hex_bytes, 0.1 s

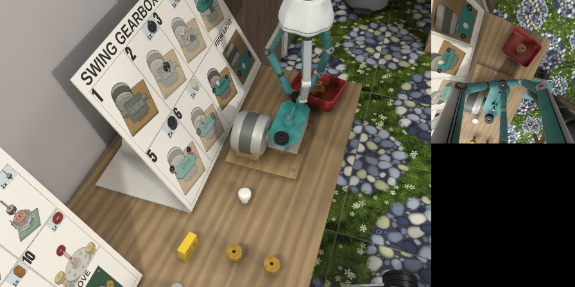R 117 554 609, 0 100 0, 86 -1 -51, 23, tips 0 -18 199, 16 8 199, -14 10 200. Camera 648, -5 75 66, 100 6 0

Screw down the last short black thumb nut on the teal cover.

73F7F579381080877DD5F80080080080D80A8007ED809800
